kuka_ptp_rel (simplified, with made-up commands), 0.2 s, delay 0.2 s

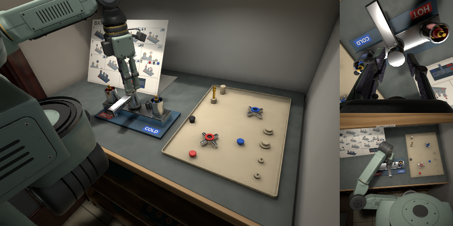R joints -97 111 61 121 57 101 -16, 524 167 139, 0 0 -100, 28 96 0, 42. Torso joints 582. Base. Camera 190 -288 403, 61 53 -59, 61 -79 -9

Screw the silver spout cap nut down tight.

PTP_REL {A1 0.06, A2 0.24, A3 0.12, A4 -0.28, A5 -0.27, A6 -0.03, A7 -23.20}
SET_torso({t1 -1.3})
